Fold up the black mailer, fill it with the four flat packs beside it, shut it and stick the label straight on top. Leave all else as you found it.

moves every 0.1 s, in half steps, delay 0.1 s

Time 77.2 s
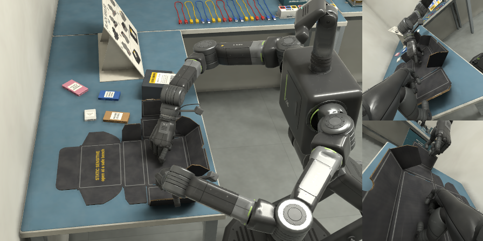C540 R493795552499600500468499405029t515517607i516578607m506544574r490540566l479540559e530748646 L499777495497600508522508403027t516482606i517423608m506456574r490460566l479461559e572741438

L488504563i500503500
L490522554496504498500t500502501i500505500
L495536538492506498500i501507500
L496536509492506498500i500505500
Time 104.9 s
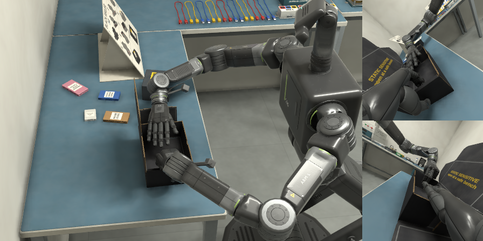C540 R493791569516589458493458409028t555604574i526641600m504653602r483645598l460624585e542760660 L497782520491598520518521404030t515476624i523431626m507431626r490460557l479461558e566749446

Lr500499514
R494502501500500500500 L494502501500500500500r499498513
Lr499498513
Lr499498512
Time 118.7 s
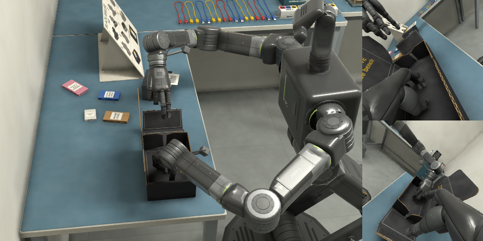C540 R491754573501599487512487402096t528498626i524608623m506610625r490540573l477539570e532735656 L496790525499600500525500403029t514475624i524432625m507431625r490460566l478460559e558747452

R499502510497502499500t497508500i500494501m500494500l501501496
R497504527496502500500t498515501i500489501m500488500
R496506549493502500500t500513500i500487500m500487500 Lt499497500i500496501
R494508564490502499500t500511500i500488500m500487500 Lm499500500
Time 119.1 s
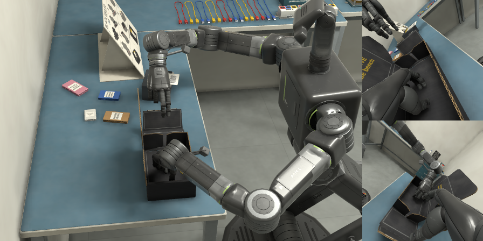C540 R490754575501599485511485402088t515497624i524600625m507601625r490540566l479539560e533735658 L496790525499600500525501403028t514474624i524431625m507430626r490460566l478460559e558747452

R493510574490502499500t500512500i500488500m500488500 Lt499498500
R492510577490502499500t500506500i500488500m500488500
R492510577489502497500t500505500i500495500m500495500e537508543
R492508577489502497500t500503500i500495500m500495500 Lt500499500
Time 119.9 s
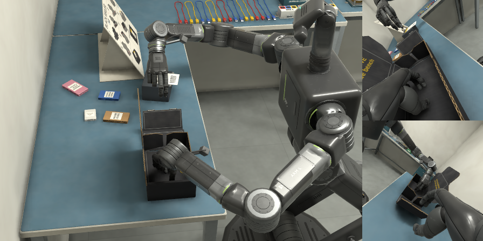C540 R488759603502596471508471405051t515514624i524580625m507581625r490540566l479539559e547741674 L496790525499600500525500403028t514474624i524431625m506431625r490460566l478460559e558747452

R498582513480500498500t500498500i500501500m500499500r500500501l500500501 Lt500500499
R498586497481500500500e517542502
R501584478480500498500i500501500r500500501e510542494 Lt501500500
R504576460480500498500
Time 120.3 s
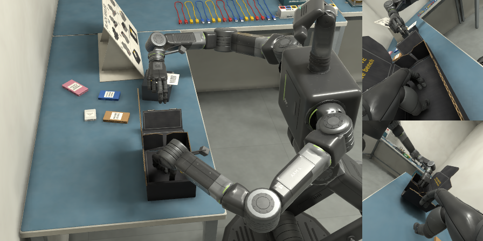C540 R488774607503591458507458409048t515516624i524579625m507579625r490540565l478539559e551749676 L496790526499600500525501403029t514475624i523432625m507431625r490460566l478460559e558747452

R505554441480500498500 Li501494501
R505522430481500500500 Li501493501
R506494431481500500500
R508476439478500499500
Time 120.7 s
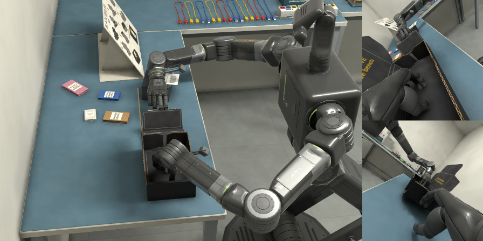C540 R488784598504585447506447415049t515515624i524579625m507579625r490540566l478539560e551757672 L496790526499600501525501403029t514475624i524432625m507431625r490460566l478460559e558747452

R506468443476500498500 Lm499499500
R506466439477500497500e492516482 Lt501500501
R509468432481500500500m500501500e488512479 Lt501501501
R509472425486500499500t500501500m500499500
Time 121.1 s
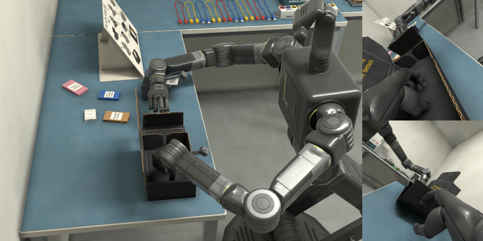C540 R490779586505576435506435424049t515515624i524578625m507579625r490540566l478539560e550762669 L496790525499600500525501403029t515475624i524431625m506431625r490460566l478460559e558747452

R509474420496500500500
R510476418507500500500i501500500m500499500 Li500494501m501500500
R509482420520500502500t500502500i500499500 Lt501501500
R508494428529500502500t500507500i500496500m500498500r500500499l501500499e458460476
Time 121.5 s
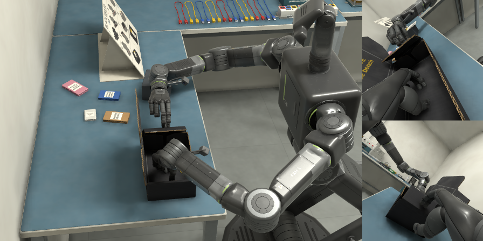C540 R491774571505571430506430429048t515515624i524578625m506578625r490540566l478539560e546763663 L496790525499600500525500403030t515475624i524431625m506430625r490460566l478460559e558747452

R505506446534500503500t501511499i499495500m500496500r500500497l501500497
R502516464539500503500t501511498i499494499m500495499 Lt502502501
R500522484537502504500t500505499i500497500m500497500r500500497 Lm500501500
R500526493532502502500r500500497l500500498
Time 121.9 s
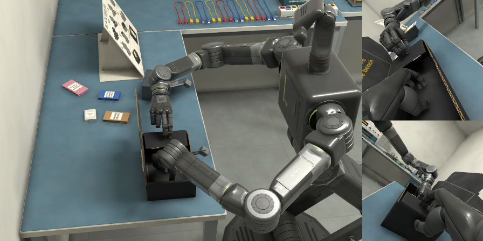C540 R493774558504586449507448415036t516523624i523573625m507574624r490540564l479539557e538754659 L496790525499600500525501403030t515475624i524431625m507430625r490460566l478460559e558747452

R500528500522500501500l500500498
R500524507t500503500i500497500m500497500r500501498
R499518510t500504500l500501498
Ri500496500m500497500r500501499 Lt502503501
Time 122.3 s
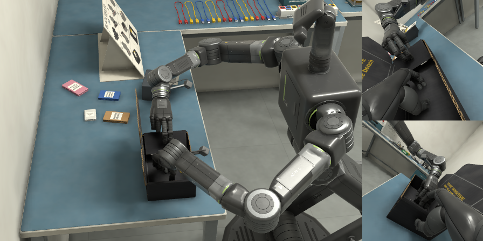C540 R493779559503593463507463408033t515525623i524573625m507573625r490540561l479539555e536750657 L496790525499600500525500403029t515475624i524430625m507431625r490460566l478460559e558747452

Rt500503500m500497500 Li500496501
Rt500504500i500496500m500497500
Rt500506499i500496499m500496499r500501499
Rt500507498i499495499m500495499r499501498l500501499 Lt502503501
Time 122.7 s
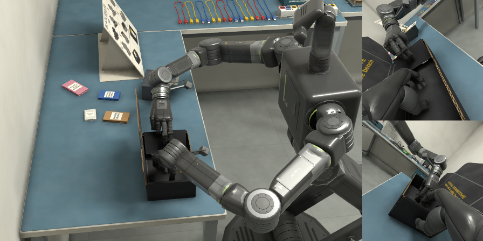C540 R493780559503593463507463408028t515527624i524570625m507570625r490541560l479540554e536751657 L496790525499600500525500403029t515475624i524430625m507431625r490460566l478460559e558747452

Rt501508498i499495499l500501498
R500504500r500501498 Lt502504500i500496501
R502512499t501505499r500501498
R504522495501500502500t500503500l500500499
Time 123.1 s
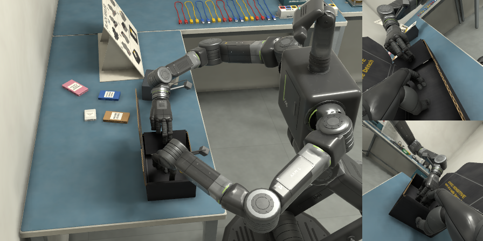C540 R493780559503593463507463407024t515529623i523568625m507569625r490542558l478541553e536751657 L496790525499600500525500403029t515475624i524430625m507431625r490460566l478460559e558747452

R503530494510500501500t500500501i500499500m500499500 Lt502503501
R505538492519500500500t500499500r500499501l501500501
R504544495527500498500t500499500i500501500m500501501r500498503l501499502
R504550495527500495500t500499500r500498505l501499503e484484481
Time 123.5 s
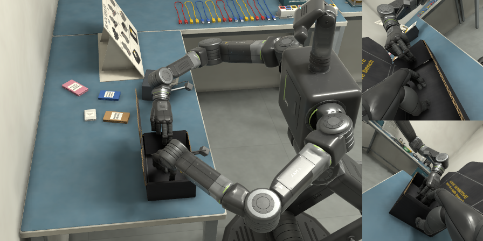C540 R492781559500594467508467406023t515529624i523566625m507567624r490544555l478541551e535750657 L496790526499600501525501403030t515476624i523431625m507431625r490460566l478460559e558747452

R505550497522498494500r500498506l501499504 Li501495501
R504550500515498494500r500498507 Lt503503501
Rr500498508l500499503
Rt500497500i501502500m500501500r500498512l500499504
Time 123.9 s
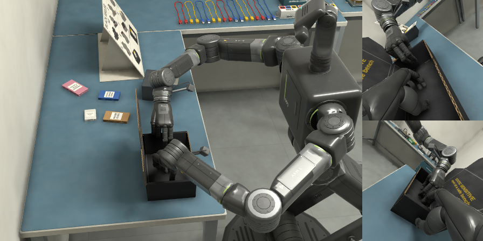C540 R492782559497598478508478403025t515527624i523567625m507568625r490542556l479540555e533746654 L496790526499600501526501403030t514475624i523430626m507431625r490460566l478460559e558747452

Rr500498513 Li501496501
R504542500r500499513 Li502496501
Rr500501513
R495502499500500500500t500500501r499502512 L496502498500500500500t504503501
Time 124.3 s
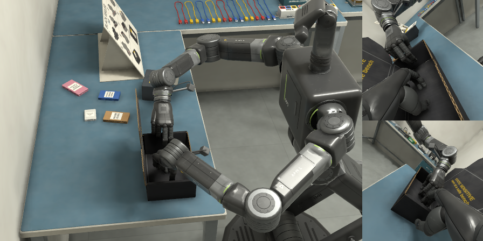C540 R492782559496598478508479403029t515524624i524569625m507569625r490539559l478539559e533745655 L496790526498600500526501403030t514476624i523431626m507431625r490460566l478460559e558747452

Rr499502512
Rr499502509
Rt500501500r500502506 Li500498500
L501504497t500501500i499499500
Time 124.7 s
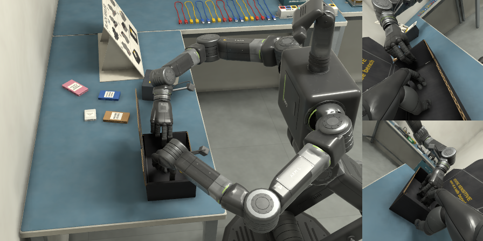C540 R491781559494597478508478403030t515524625i524569625m507569625r490540567l478539559e533745656 L495790526499600500526501403032t518477625i525428626m507431625r490460566l478460559e558747452

R502510496 Lt499501500i499500500
R507526496506498490500 L501510497499500498500
R513548495509496483500r500501504 L502520496500500496500t498500500i499501500
R514554496510496482500r500501504 L504524495i499502499
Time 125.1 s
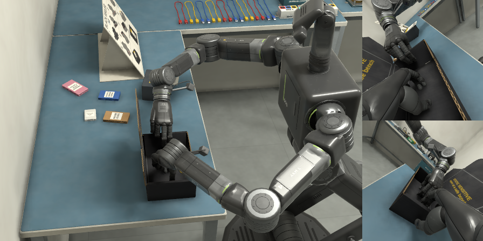C540 R492781559496597478507478403029t515525625i524569625m507569625r490540568l478539559e533745655 L495790526499600500526501403033t518477625i524428626m507431625r490460566l478460559e558747452

R515552498r500500505 Lt498499499
R514550501r500500507
Rr500500507 Lt498500500i500502500
Li500503500m500499500
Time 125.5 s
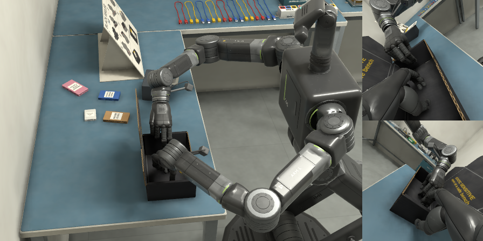C540 R492782558499598480507480402029t515525625i524569625m507569625r490542562l478539559e532745653 L496790525500600500526500403031t516477624i524429625m507431625r490460566l478460559e558747452

Rr500499509
hold
R514544501t500504500i500498501m500497500r500497508 Lt498498500i500503500
R513530499508498490500t500506500i500497501m500495500r500498506
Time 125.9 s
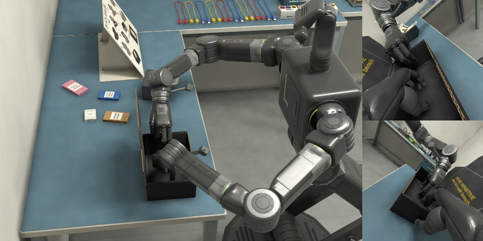C540 R492782558499598480507480402029t515525625i524569625m507569625r490542561l478539559e532745653 L496790526500600501526501403032t516477624i523429625m507431625r490460566l478460559e558747452

R513516499513498490500i500496500r500498505
R509508499515500494500t500501500i500494500m500495500 Lt497498500i500504500
R505504501516500495500i500494499m500495500
R505504501514500496500t501500499i500495500m500495500 Lt497497500
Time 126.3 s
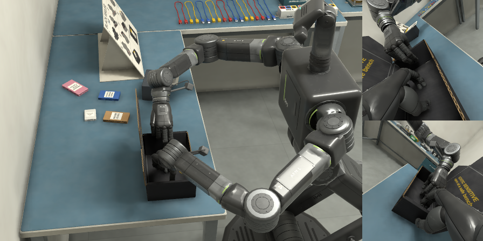C540 R493782559501599487508487401022t514527625i524565625m507564625r490541563l478539559e531743652 L496790526500600501526501403032t516477624i524430625m507430625r490460566l478460559e558747452

R502504503515500498500i500494500m500501500e491478489
R502506503513500499500 Lt496496500
R502506503512500497500t501509498i499496499m499495498
R502508503511498498500t502524493i497490496m499487495r500500499l501501498 Lt496496500
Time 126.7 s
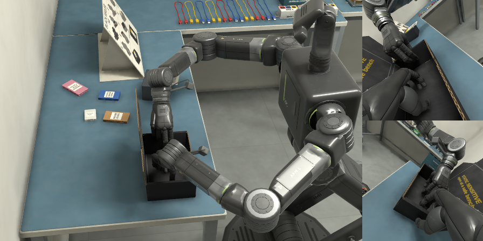C540 R493781559501600496507496400019t515527624i525560626m507563626r490540564l478539559e529739649 L496790526500600501526501403032t516477625i524430626m507430625r490460566l478460559e558747452

R501508506t504535485i496483492m499481491r500500497 Li500504499
R500508507t504535484i497482492m499482491l501500497
R500508507t504535483i498483492m498483491r500501497l501500498 Lt496497500i500504499
R500510507m498486493r500501498l500500498 Lt495498500i500499500
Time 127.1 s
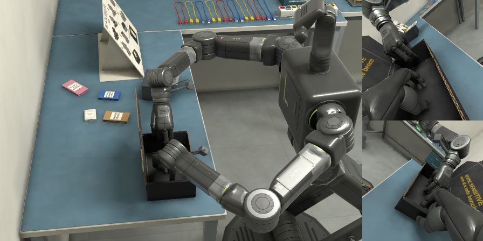C540 R493782559501600501509500400007t515534623i522556624m507556623r490541561l479540557e528738648 L496790525500600500526500403028t516475625i524433625m507430625r490460566l478460559e558747452

R500510507501502497500i498489495r500501498l500500498 Li500497500
Rr500501498l500500498 Lt495499500
Rr500501498l500501498
Rm497488494r500500498l500501498 Lt495500500
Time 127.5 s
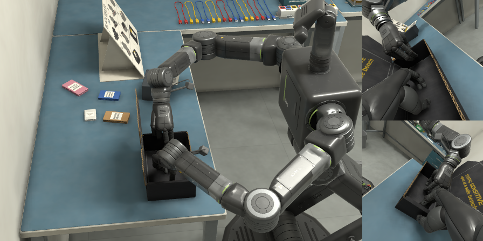C540 R493782560501600501508501400003t516536623i524554623m508554623r490544558l479540554e528738648 L496790525500600499526499403028t516474625i524431625m507430625r490460566l478460559e558747452

Lm499501501
Rr500499498l500501498
R500516504t503527487i497490496m499489495 Lt495500500
R500526507t503524490i498492497m499491496
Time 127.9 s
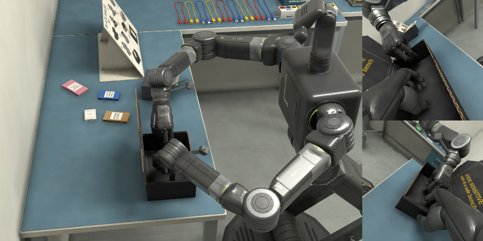C540 R493782560501600501508501400003t515536622i524554624m506555623r490543556l478541552e528738648 L496790525500600500526499403029t515475625i524431625m506432625r490460566l478460559e558747452

R499534510t503522491i498493498m499492497 Lt495500499
R498544513t503520492i498493497 Lm500499500
R499548514t502518493i498493497
R500550519m500493497
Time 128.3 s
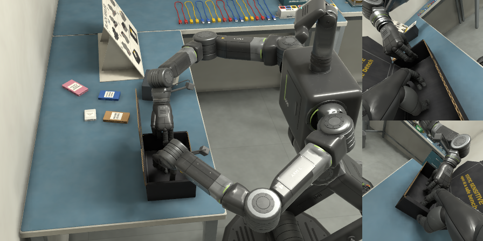C540 R493782560500600500509500400004t515536622i523555624m506555623r490544555l478542551e529739649 L496790525500600500526500403029t514475624i524431625m506432625r490460566l478460559e558747452

R498550520t502517494i499494498 Li500500501m501499501
Lt496501500m501499501
R500550519t502516494
Lt497501501
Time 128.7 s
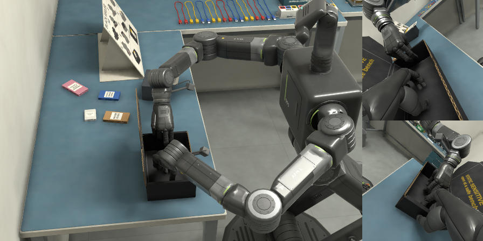C540 R493783560499600500509500400004t516536623i523555624m507555623r490544555l478542551e529739649 L496790525500600501526501403029t514475624i524430625m506431625r490460566l478460559e558747452

Rm499494498 Lt498501501m501498501
Ri499495498 Lt499501501
hold
Lt500502501
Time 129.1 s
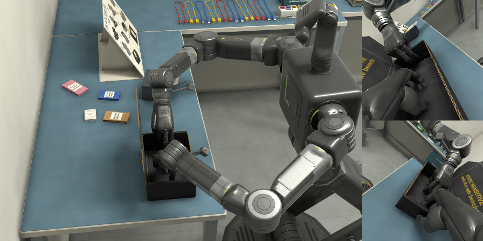C540 R493783560499600500509501400004t516536623i523555624m506555623r490544555l478542551e529739649 L496790525500600501526501403029t512475624i524430626m507431626r490460566l478460559e558747452

R500548519t501513496i500496498m500495498 Lt501502501i500501500m500498500
R501544513t500505498i500498499m500498499r500500501 Lt502503501
R500540507t500499500i500501500m500501500
R501540506499504491500t500499500
R501540506498504492500t500499500i500502500m500502500r500500501 Lt503503500m499500500
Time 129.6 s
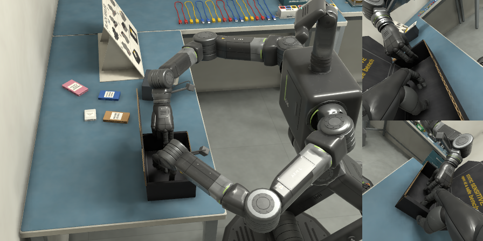C540 R493783560499600501509501400007t516533623i523555624m506556623r490544554l478541551e528739648 L496790525500600500526500403030t513476624i524431626m507430625r490460566l478460559e558747452

R502538508496502493500t500499499i500503500m500503500
R502536508t500500499
R501516509t500495500i500508501m500509501r500499506l500499501 Lt504501501
R501492509507502491500t500494501i501509501m500509501r500498507l501498505 L498520497i499499500
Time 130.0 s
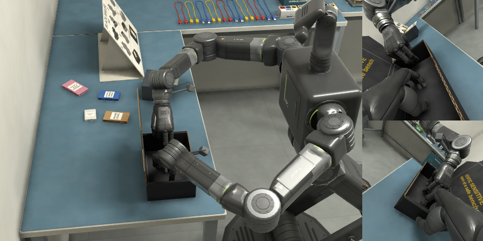C540 R493783559498600498509498400013t516530623i523558624m506558623r490543553l478541551e529740649 L496790526500600501525501403031t513477624i524432625m506430625r490460566l478460559e558747452

R501466509i501508501m500508501r500498512l500499504e494474497 L499500498t505501501i499498500
R501442506i501505501m500505501l501499503e496464500 L501474497t504501501
R502416515499504498500t500494501i500508501m500508501r500500504l500500502e501458513 L502436499
R508404533500508500500t500489501i500513501m500513501r500500502e509454527 L503400498t499499500m500501500
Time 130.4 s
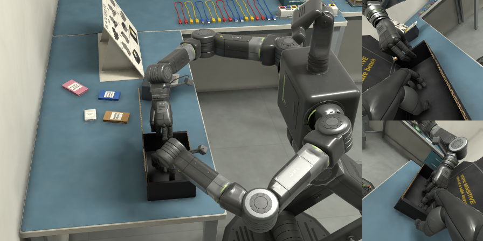C540 R493776561502600501508501400029t515524624i524568625m506568625r490541565l478540555e528736649 L495787525501600500525500403032t517477625i523430625m506430625r490460566l478460559e557746452

R511422563500520500500t500484500i500517500m500516500r500499501l500500502 L514392492t498498499i501500500
R511454586500532500500t500482500i500518500m500518500 L521396481500498500500
R500482598502540499500t500481500i500518500m500518500l501500502 L539416463500490500500
R486494594502540499500t500483500i500515500m500518500 L552434446500482500500t499500500
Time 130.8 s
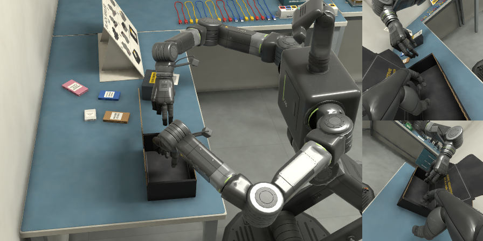C540 R494763571502600501495501400060t515509624i524585626m506585625r490540566l478540557e533729659 L497769523500600500526500403030t516476624i524430625m506431625r490460566l478460559e557738450

R474498582502540499500t500485499i500512500m500515500 L566456431500478500500
R469500569502540499500l500500501 L572470425500478500500e586480433
R462500562500540500500i500505499e527490530 L574480424499480498500e594480435
R456500563501540502500 L575482423501480497500
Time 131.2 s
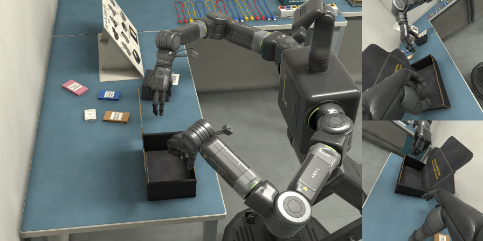C540 R490762588503600501468502405096t515490624i524602625m506605626r490540566l479540559e541728671 L509759511499600500539500408030t515476624i524430625m506431625r490460566l478460559e571733438

R452500565501540502500 L574480424501480497500
R451502566503540501500 L574482424500480500500
R450500564503540501500 L565482434500482500500
R451500563503540501500 L557486443499484498500
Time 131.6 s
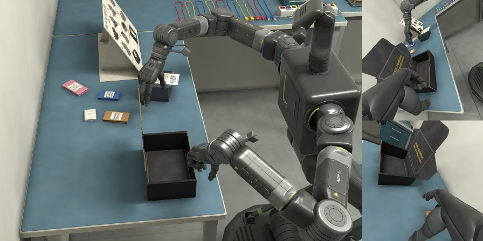C540 R479763602503600501440502420096t515489623i524605625m506606626r490540566l479540559e546727675 L525755494500600500553500415030t515476624i524430625m506431625r490460566l478460559e592730428

R451500563501542502500 L544488456499488498500
R450500564501542502500 L532492467499490498500
R450498564501540502500 L518494483
R451500563503540501500e500490500
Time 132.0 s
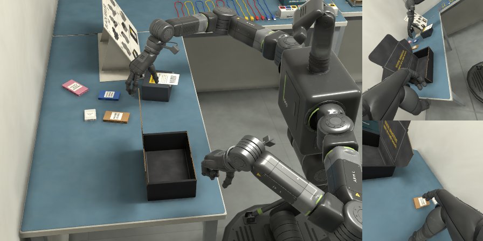C540 R469763615502600501420503440096t515489623i524605625m506606626r490540566l479540559e547726677 L533753485500600500560500420030t515476624i524430625m506431625r490460566l478460559e606727424

R450500562503540501500e495488496 L502498499
R447500557501540502500
R443500552501540502500
R436500549501540502500
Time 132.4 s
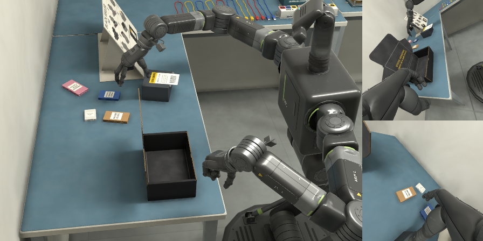C540 R459763627503600501407503464096t515489623i524605625m506606626r490540566l479540559e547725676 L533753485500600500560500420030t515476624i524430625m506431625r490460566l478460559e608727424

R423500543503542501500
R415502536503542501500
R417510528501540502500
R425524523501538502500
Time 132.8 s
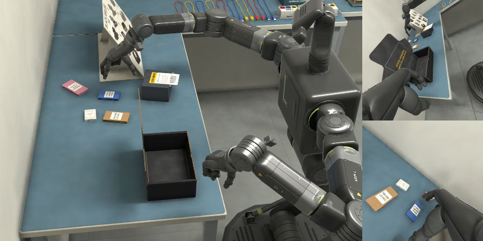C540 R443763635503600501400503492096t515489623i524605625m506606626r490540566l479540559e539724668 L533753485500600500560500420030t515476624i524430625m506431625r490460566l478460559e607727424

R445544516501526502500
R464560510e475518461
R482560506
R493548504501500502500
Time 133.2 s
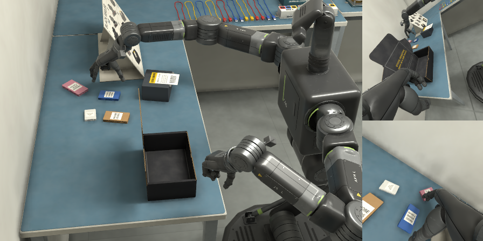C540 R433773638503600501400503507096t515489623i524605625m506606626r490540566l479540559e532726658 L533753485500600500560500420030t515476624i524430625m506431625r490460566l478460559e608727424

R501528502
R503510501
hold
hold
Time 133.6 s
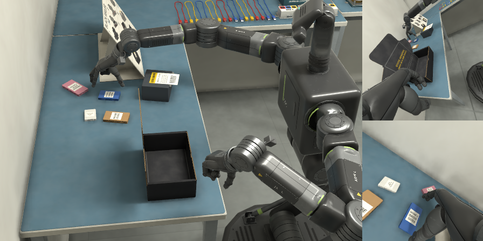C540 R432778639503600501400503507096t515489623i524605625m506606626r490540566l479540559e531729657 L533753485500600500560500420030t515476624i524430625m506431625r490460566l478460559e608727424

hold
hold
hold
R504496502 L505498501
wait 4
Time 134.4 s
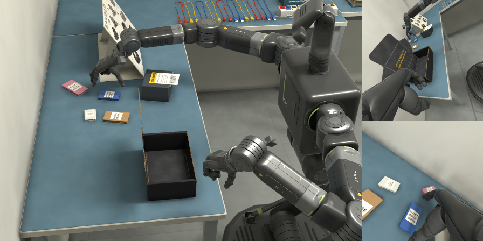C540 R432778639503600501400502507096t515489623i524605625m506606626r490540566l479540559e532729657 L534753485500600500560500420030t515476624i524430625m506431625r490460566l478460559e608727424

R503518501
R505538501
R505552501
R504552502
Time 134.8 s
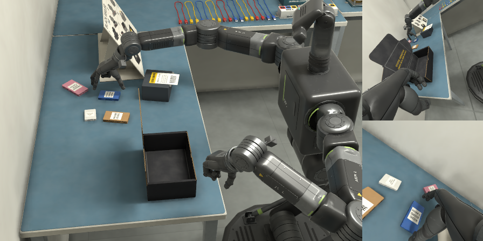C540 R433783639503600501400503507096t515489623i524605625m506606626r490540566l479540559e532731657 L534753485500600500560500420030t515476624i524430625m506431625r490460566l478460559e608727424

R503544501
R503532501
R503516501
R503506501
